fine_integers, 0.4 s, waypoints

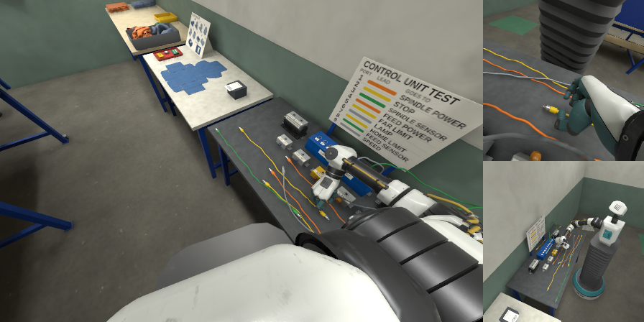R 167 -435 67, -38 -15 -91, -26 96 -5, 13, tips 17 26 106, 18 67 108, 7 43 75, -10 40 66, -21 39 60. Base. Head -18 55. Camera 59 -29 730, 54 -18 -82, -32 -95 0
16687,-43503,6725,3436,-27125,1428,1345,1673,2646,10620,1760,6667,10796,655,4315,7454,-992,4004,6613,-2130,3899,5981,0,0,0,-3228,9592

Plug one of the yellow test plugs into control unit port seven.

16122,-43688,2790,3546,-27032,1488,1414,1676,2638,10621,1760,6574,10749,653,4316,7464,-998,4035,6652,-2108,3897,5994,16,16,6,-3241,9592
